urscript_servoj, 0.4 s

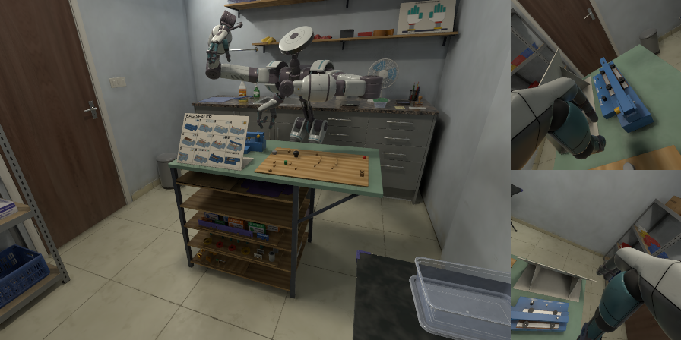R joints 128 48 -52 110 -102 111 -127, 649 -221 1369, -1 0 -100, 100 0 -1, 119, tips 21 -14 152, 30 130 154, 6 130 155. L joints 115 57 -87 117 91 -53 -6, 654 111 1001, 4 -2 -100, -42 90 -3, 16, tips 21 -33 153, 23 -84 155, 9 -55 93. Torso joints 422. Base. Camera 1874 995 1395, -71 -57 -41, -61 79 -4
servoj([2.2343, 0.8461, -0.9036, 1.9120, -1.7750, 1.9446, -2.2169]) # right
rq_move(0) # right
set_thumb([0.021, -0.014, 0.152]) # right
set_index([0.030, 0.130, 0.154]) # right
set_middle([0.006, 0.130, 0.155]) # right
servoj([2.0144, 0.9960, -1.5147, 2.0467, 1.5906, -0.9172, -0.1038]) # left
rq_move(220) # left
set_thumb([0.021, -0.033, 0.153]) # left
set_index([0.023, -0.084, 0.155]) # left
set_middle([0.009, -0.055, 0.093]) # left
set_torso([0.422])
set_base([0.000, 0.000, 0.0000])

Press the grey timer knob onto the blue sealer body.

servoj([2.2394, 0.8437, -0.9029, 1.9090, -1.7747, 1.9481, -2.2182]) # right
servoj([2.0152, 1.0776, -1.5097, 2.0532, 1.6574, -0.9274, -0.1982]) # left
set_thumb([0.021, -0.032, 0.153]) # left
set_torso([0.421])
set_base([0.000, 0.000, -0.0001])
